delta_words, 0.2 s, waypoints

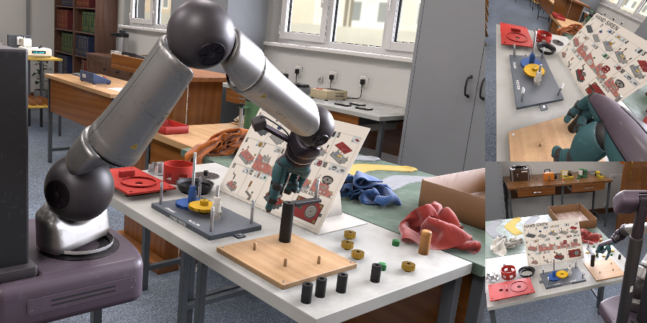R 90 374 1223, -27 96 3, 8 -1 100, 26, tips 15 18 124, 15 75 125, 6 43 74, -10 40 66, -22 39 59. Base. Camera 489, 2 23 97, 100 -8 0

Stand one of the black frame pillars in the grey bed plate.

R right 31 down 16 near 54 tipnear 1 ccw 2 close 1t500500500i500500500m500500500r500500500l500501499 B500500500
